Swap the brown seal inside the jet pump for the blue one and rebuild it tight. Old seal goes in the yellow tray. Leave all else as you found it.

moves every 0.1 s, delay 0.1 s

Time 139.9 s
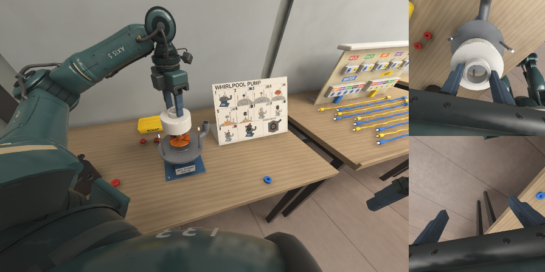C541 R605581277500600500412500547110e617498208 L474558347500600500566500425047e409533325 E529541

L450494516500522500500e471498477
L441509519500522500500e467510473
L438519519500523500500e468515471
L440525519500523501500
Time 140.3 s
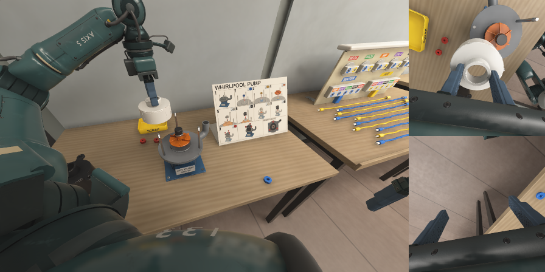C541 R605581277500600500412500547110e617498208 L455556353501600499542499409047e399534316 E529541

L442530518501522501500
L443534518500523501500
L444537517500523500500
L447540517500523500500
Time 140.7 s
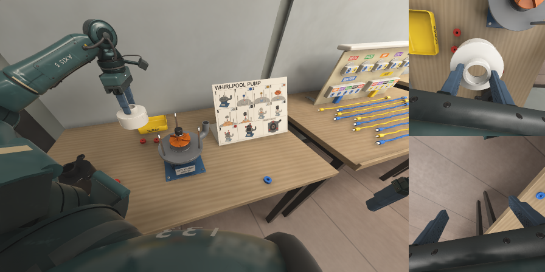C541 R605581277500600501412500547110e617498208 L426571362500600499505499400047e387542302 E529541

L451544516501523501500
L453548515501523501500
L457551513500523500500
L463554512500523500500
